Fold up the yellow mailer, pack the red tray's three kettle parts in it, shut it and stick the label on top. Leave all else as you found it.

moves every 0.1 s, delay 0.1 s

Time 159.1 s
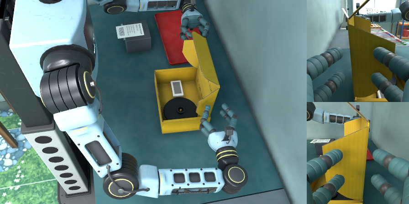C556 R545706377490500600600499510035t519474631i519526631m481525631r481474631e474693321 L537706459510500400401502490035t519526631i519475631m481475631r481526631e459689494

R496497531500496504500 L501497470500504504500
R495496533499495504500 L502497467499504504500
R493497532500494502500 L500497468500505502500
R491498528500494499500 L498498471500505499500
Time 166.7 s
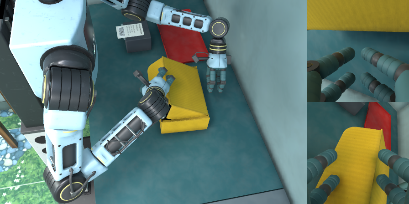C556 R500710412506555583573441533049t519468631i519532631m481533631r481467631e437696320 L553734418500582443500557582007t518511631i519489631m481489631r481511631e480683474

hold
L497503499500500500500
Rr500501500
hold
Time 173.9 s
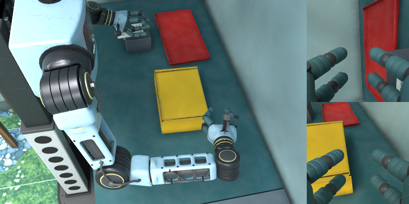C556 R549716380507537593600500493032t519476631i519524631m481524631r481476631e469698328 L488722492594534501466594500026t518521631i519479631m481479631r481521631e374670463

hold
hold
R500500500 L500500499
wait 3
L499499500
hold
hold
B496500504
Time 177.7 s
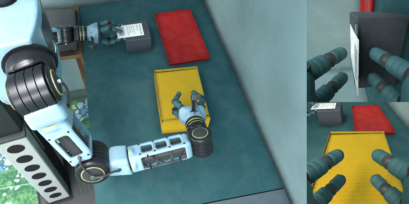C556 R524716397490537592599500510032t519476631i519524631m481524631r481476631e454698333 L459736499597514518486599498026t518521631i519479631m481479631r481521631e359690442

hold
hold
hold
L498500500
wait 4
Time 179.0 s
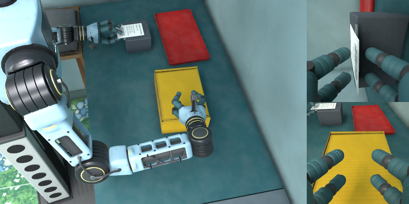C556 R524716397490537592599500510032t519476631i519524631m481524631r481476631e454698333 L458736499597514518486599498014t518515631i519485631m481485631r481516631e359690442

Lt500495500i500505500m500505500r500496500
Lt500495500i500505500m500505500r500496500
Lt500495500i500505500m500505500r500496500
Lt500495500i500505500m500505500r500496500
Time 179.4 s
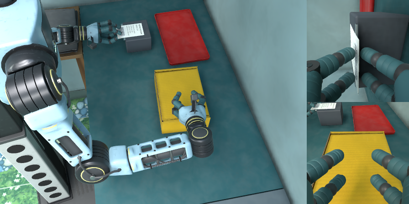C556 R524716397490537592599500510032t519476631i519524631m481524631r481476631e454698333 L458736499597514518486599498002t518509631i519491631m481490631r481512631e359690442

Lt500495500i500505500m500505500r500496500
L498498500i500500499m500501500r500496500
L497494500t500498499i500500499r500496500
L494489499t500498499i500502499m500502499
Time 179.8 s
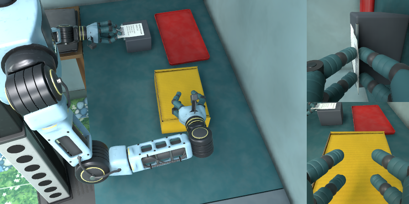C556 R524716397490537592599500510032t519476631i519524631m481524631r481476631e454698333 L458735499597514518486599498000t518506632i519491631m481492632r481507631e359690442

L491485498t500493496i500512495m500512495r500492496
L487481498t500486493i500520491m500520490r500484491
L486478498t500483491i500525486m500525485r500478486
L489480498m500524486
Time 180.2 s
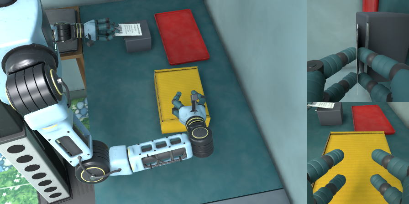C556 R524716397490537592599500511032t519476631i519524631m481524631r481476631e454698333 L455730499597514518486599498000t518505631i519493631m481494631r481506630e355687440

hold
Lm500522487
Lr500479488
hold
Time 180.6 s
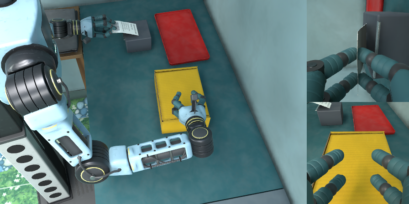C556 R524716397490537592599500510032t519476631i519524631m481524631r481476631e454698333 L454727499597514518486599498000t518504631i519494631m481495631r481506630e353685440

hold
L493478497499501505500
L492458492498503509500e457466524
L506454478499510510500e452464546
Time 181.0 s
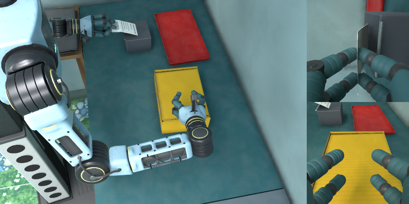C556 R524716397490537592599500511032t519476631i519524631m481524631r481476631e454698333 L452722498597519517481598497000t518504631i519494631m481495631r481506630e347681442

L525464466500516508500e465474570
L543479457501521505500e487490588
L553490454501523503500e508500600
L556496452501525502500e527513589
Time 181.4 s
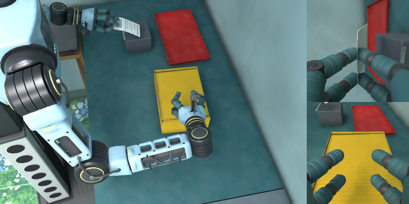C556 R524716397490537592599500510032t519476631i519524631m481524631r481476631e454698333 L463714486597526498474597502000t518504631i519494631m481495631r481506630e340676466

L557498453502525502500e542525564
L555499453502525502500
L553499454503525503500
L550500454503526503500
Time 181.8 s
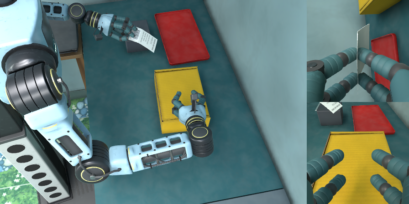C556 R524716397490537592599500510032t519476631i519524631m481524631r481476631e454698333 L480713470592528474474596510000t518504631i519494631m481495631r481506630e354684483

L548500455503527504500
L545501456503527503500
L543500457502527503500e569519516
L540500459502528503500e569515511
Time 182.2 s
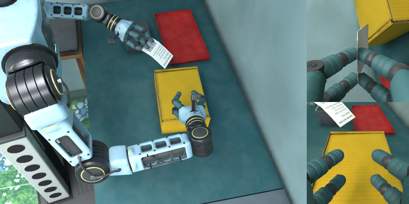C556 R524716397490537592599500510032t519476631i519524631m481524631r481476631e454698333 L494714456581531450475595520000t518504631i519494631m481495631r481506630e374692490

L537499461502528503500
L535499462502528503500
L534499464502527503500
L531498467502527502500
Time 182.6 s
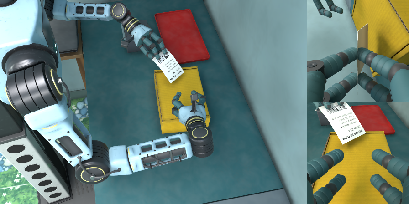C556 R524716397490537592599500510032t519476631i519524631m481524631r481476631e454698332 L505715443562535430479594528000t518504631i519494631m481495631r481506630e395695491

L528497471502527502500
L525497476502527502500
L524497478502527502500
L523497479502527503500
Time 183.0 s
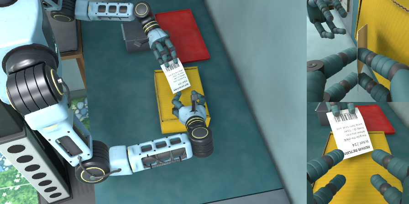C556 R524716397490537592599500510032t519476631i519524631m481524631r481476631e454698332 L514714434538538416486593535000t518504631i519494631m481495631r481506630e416692488

L523499480503526503500
L519506483508523503500
L515515487513518504500
L508524494518511504500t500485492i500524485m500521488
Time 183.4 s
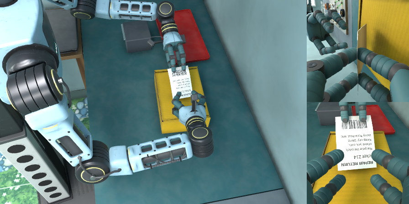C556 R524716397490537592599500510032t519476631i519524631m481524631r481476631e454698332 L520716428514544411494590543000t518504631i519494631m481495631r481506630e436684482

L503529499521506504500
L500529503521502503500
L499525504519501502500
L499516504513500501500
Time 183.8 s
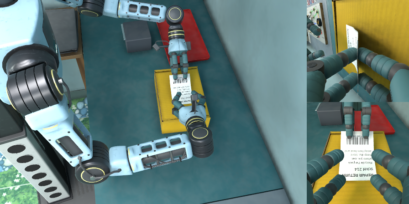C556 R524716397490537592599500510032t519476631i519524631m481524631r481476631e454698332 L521726428508562422493578562000t518505631i519494630m481495631r481506630e441680480

hold
hold
hold
hold
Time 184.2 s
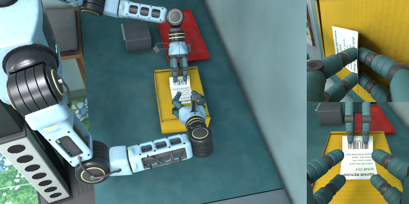C556 R524716397490537592599500510032t519476631i519524631m481524631r481476631e454698332 L521728429507567426493574566000t518505631i519494630m481495631r481506630e441680480

R497506517503500500500
R495513534506500501500
R493519547509500501500
R493521549509500501500
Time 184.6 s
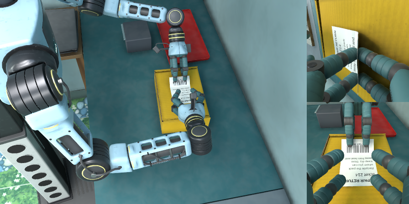C556 R523719404490532594599500511032t519476631i519524631m481524631r481476631e454698337 L521728429508567426493574567000t518505631i519494630m481495631r481506630e441680480

R494523539507500501500
R496524525
R497521513502501500500
R498517505
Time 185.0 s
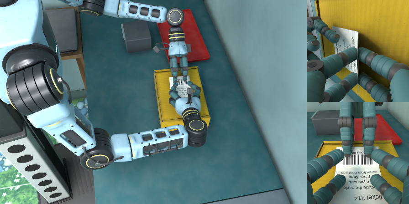C556 R522726415489526596599500511032t519476631i519524631m481524631r481476631e455699344 L521728429508567426493574566000t518505631i519494630m481495631r481506630e441680480

R498511502
hold
hold
R499506500 L499499501
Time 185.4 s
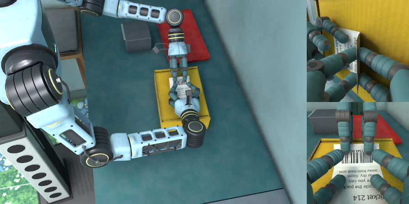C556 R522727415491525596599499510032t519476631i519524631m481524631r481476631e455699344 L521728429508567426493574567000t518505631i519494630m481495631r481506630e441680480

hold
hold
L499495501t500488494i500519489m500516492r500485492
Rm500501501r500500499 L499492502t500496498i500507497m500506498r500495498
L499491502t500501500i500499500m500499500r500501500
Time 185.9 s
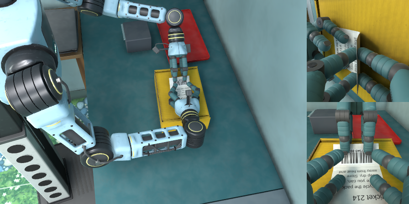C556 R523727415491525596599498510032t519476631i519524631m481523631r481475631e455699344 L521728429508567426493574567000t518506631i519494631m481495631r481506630e441680480

L499492504t500503500i500497500m500497500r500503500
Rm500502501r500501500 L499493506t500504499i500494500m500495499r500504499
L498495508t500515498i500483500m500483500r500516499
L498496510t500519497i500480500m500479500r500523498
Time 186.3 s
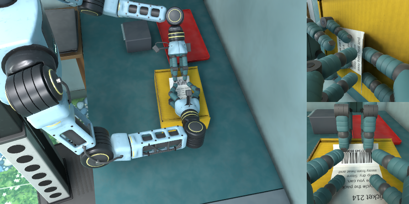C556 R522727415491525596599498510032t519476631i519524631m481523631r481475631e455699345 L520726429508567426493574566013t518516632i519487631m481489631r481516632e441680480

Rm500502501r500501500 L498497511t500520496i500484500r500523497
Rm500503501 L499497511t500514497r500518497
Rr500501500 L499498512t501509498r500513498
L499499512t501505500i500502500m500503500r500506500
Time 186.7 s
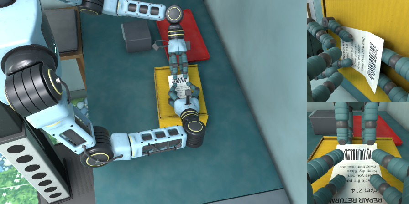C556 R522727415490524597599498510032t519476631i519524631m481524632r481476631e455699345 L520725431508566425494575566046t518534629i519472631m481472631r481533629e441679481

L499500511t500492501i500513497m500514497r500489500
Rm500503500 L499500512t500483498i500525492m500525492r500475495
L499499511t500478495i500530487m500530487r500468490
L499498510t500490498i500514495m500513495r500484495
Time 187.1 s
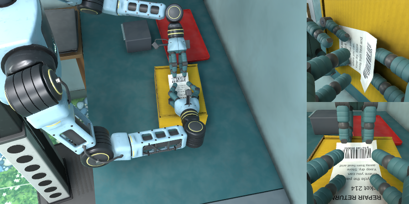C556 R522728416490524597599498511032t519476631i519524631m481524632r481476631e455699345 L520726432507566425493575566011t519520628i519493625m481493625r481516628e440680482

Rm500503500 L499497510t500496501i500501502m500501502r500495500
Lt500504503i500488508m500489508r500505503
hold
Lr500503501
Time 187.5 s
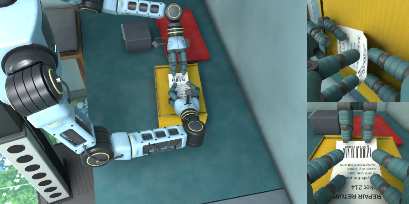C556 R522728416490524596599498511032t519476631i519524631m481524631r481476631e455699345 L520726434508566426493575566014t519520631i519490628m481490629r481518631e440679483

Rm500503500 Li500496502r500502500
Rr500500501 Lm500498501
Li500498501m500498500
Rm500503500r500499501 Lt500501500i500498501
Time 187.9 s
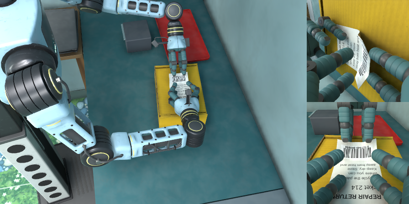C556 R522728416490524596599498511032t519476631i519524631m481525631r481477631e455699345 L520726435507567426493575566018t519521631i519487630m481487631r481520631e440679483

Rr500499500 L500499503m500498500
L500499504
L500499505
Rm500502500 L500499505i500499500
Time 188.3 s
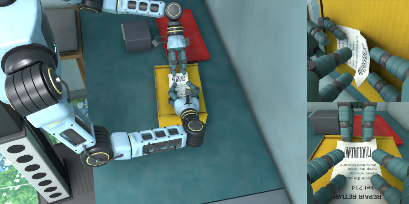C556 R522728416490524596599498511032t519476631i519524631m481525631r481476631e455699345 L520726435507567426493575566020t519522631i519485631m481485630r481520631e440679483

Lt500503500i500490500m500490500r500505500
Rr500498500 Lt500507500i500486500m500486500r500509500
Rm500502500
Lm500493500
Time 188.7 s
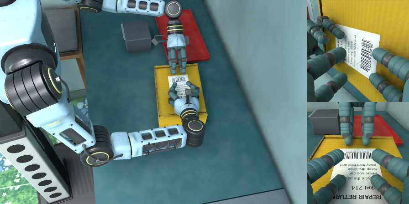C556 R522728416490525596599498511032t519476631i519524631m481525631r481476631e455699345 L520726436508567426493575566037t519527631i519474631m481474631r481526631e440679483

hold
hold
Lr500501500
hold
hold
L501500498
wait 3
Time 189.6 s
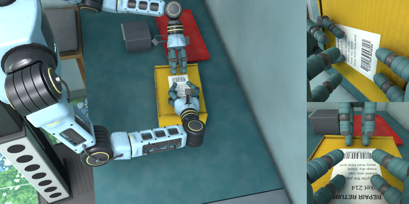C556 R522728416490525596599498511032t519476631i519524631m481525631r481476631e455699345 L520726436508567426493575566041t519529631i519471631m481472631r481529631e440679483

R500498496m500501501 L498491516
R500492495 L495482533
R499493490498503502500 L491475548
R496497487499505501500 L488473553500502500500
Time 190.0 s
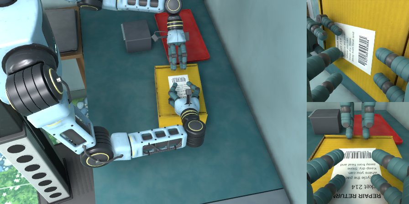C556 R523727415491526596600500510032t519476631i519524631m481525632r481475631e454699344 L519722444508567426493574566041t519529631i519471631m481472631r481529631e438678488

R495504489500505500500m500499500r500501500 L484474555500503500500
R496506493 L483474556500504500500
R498500497 L483476556
R499492502m500499499 L485477554500503500500
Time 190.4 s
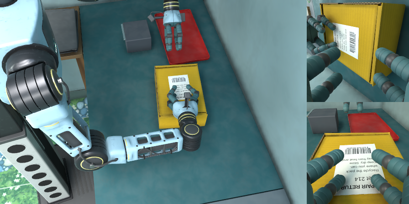C556 R521727412495526597600500506032t519476631i519524631m481525632r481476631e451700342 L515714462506567426495574567041t519529631i519471631m481472631r481529631e435675496

R498490517 L489483539500503500500
R497490534
R495492547 L496496508
R496495552
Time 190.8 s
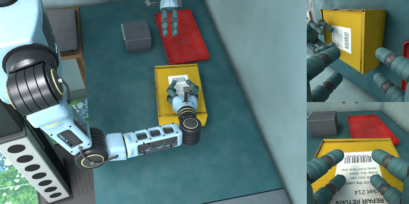C556 R521725420495526596600500506032t519476631i519524631m481524631r481476631e451700346 L512710471504567426497574567041t519529631i519471631m481472631r481529631e434672500

R496501544
R497509532
R498512518
R498513507
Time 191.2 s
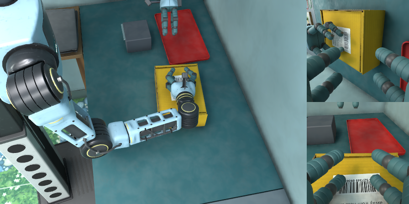C556 R521726432494526596600500506032t519476631i519524631m481524631r481476631e453699352 L512710472504567426497574567041t519529631i519471631m481472631r481529631e434672500

hold
hold
hold
Rm500500501
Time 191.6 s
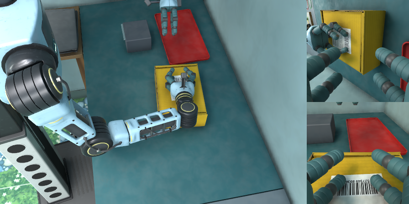C556 R520727433495525597600499505032t519476631i519524631m481524631r481476631e453699353 L512710472504567426497574567041t519529631i519471631m481472631r481529631e435672500

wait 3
R499504500m500501501
hold
L499499500
hold
hold
Rm500502501
hold
hold
R499483495499500502500t500488500i500512500m500515500r500487499
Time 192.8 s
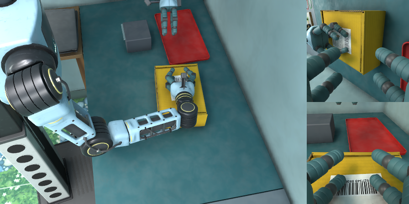C556 R521727433495525597600499505032t519476631i519524631m481523631r481476631e453699353 L512709472504567426497574567041t519529631i519471631m481472631r481529631e435672500

R499465487497500502500t500481500i500519500m500526500r500476499
R500456471495501501500m500526499r500480499
R499460454492502500500i500510500m500511499r500490500 L498499499
R499471440490503500500m500500499r500499501
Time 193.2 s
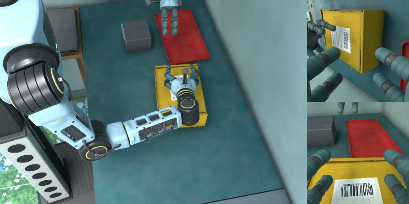C556 R521717426496530595600500504067t519458631i519541631m481547631r481456631e451700347 L512710472504567426497574567041t519529631i519471631m481472631r481529631e434672500

R499479433489503500500m500496500r500501500
R500484430488503500500r500501500
R500486430488502500500e496495462
R500487430488502500500m500499500
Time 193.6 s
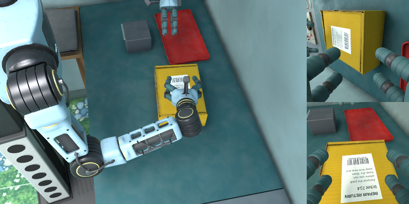C556 R521712405500542591600501500069t519457631i519542631m481544631r481457631e448700334 L512710472504567426497574567041t519529631i519471631m481472631r481529631e434672500

R500487430488502500500
R500487429487502500500
R500487433488502499500
R500490450491502500500
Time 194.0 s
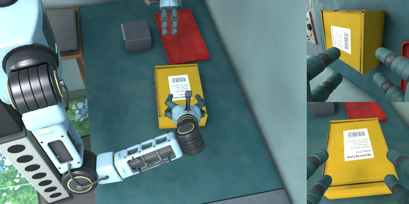C556 R521708383502553585600500497069t519457631i519543631m481543631r481457631e446697323 L512710472504567426497574567041t519529631i519471631m481472631r481529631e434672500

hold
hold
hold
hold
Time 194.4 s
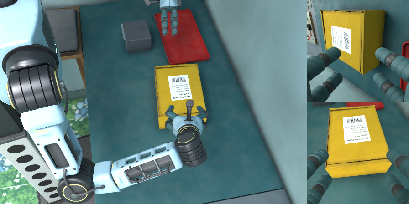C556 R521707376503557582600500496069t519457631i519543631m481543631r481457631e446695319 L512710472504567426497574567041t519529631i519471631m481472631r481529631e434672500

hold
hold
hold
R498500499
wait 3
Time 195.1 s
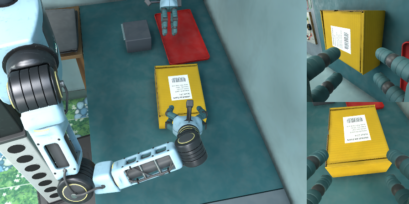C556 R521707376503557582600500496069t519457631i519543631m481543631r481457631e446695319 L512710472504567426497574567041t519529631i519471631m481472631r481529631e434672500

hold
hold
hold
hold
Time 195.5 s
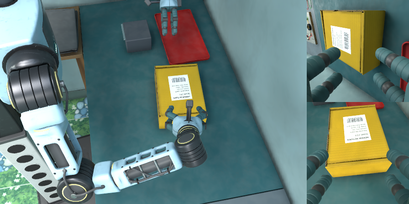C556 R521707376503557582600500496069t519457631i519543631m481543631r481457631e446695319 L512710472504567426497574567041t519529631i519471631m481472631r481529631e434672500

hold
hold
hold
hold
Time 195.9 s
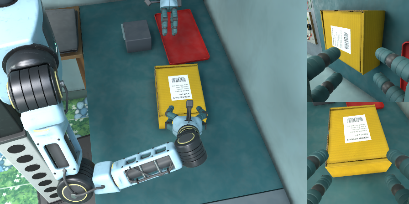C556 R521707376503557582600500496069t519457631i519543631m481543631r481457631e446695319 L512710472504567426497574567041t519529631i519471631m481472631r481529631e434672500

done
